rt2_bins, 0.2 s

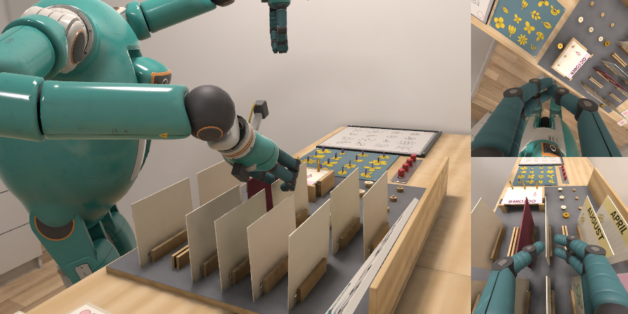R 405 -398 129, 46 64 -62, 83 -55 4, 14, tips 0 -16 145, 12 15 146, -12 15 146. L 468 -18 336, 0 0 -100, -1 -100 0, 0, tips 0 5 145, 12 -3 146, -12 -3 146. Base. Camera 312 -1148 375, 3 96 -26, 100 -4 -5

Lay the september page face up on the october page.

0 127 128 120 128 128 128 229 128 128 128 128 126 128 128 127 128 128 128 128 128 128 128 255 128 128 128 128 128 128 128 128 128 128 128 128
